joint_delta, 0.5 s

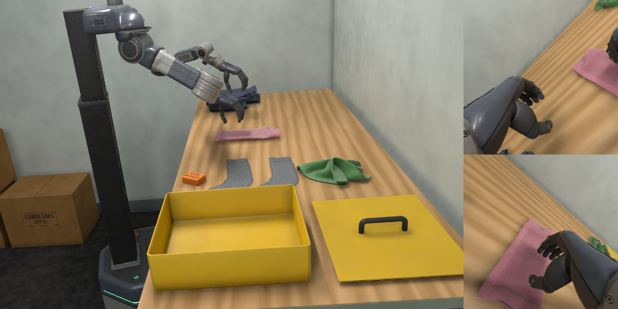R joints 29 60 -108 107 15 -93 103, 442 -78 79, 8 -2 -100, 95 -29 8, 47, tips 15 16 124, 21 78 125, 4 78 125, -13 78 122, -27 80 110. L joints 56 54 -84 104 44 -58 14, 524 129 159, 15 -8 -99, -86 49 -17, 45, tips 15 -17 124, 21 -77 126, 4 -77 125, -12 -77 122, -28 -79 109. Torso joints 625. Base. Camera 53 -1817 639, 19 91 -38, 97 -24 -8

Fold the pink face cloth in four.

R476429418512415455581499t500500500i500499500m500501500r501501500l500500500 L500499499499499501500499t500500500i500500500m500500500r500500500l500500500 B500500500
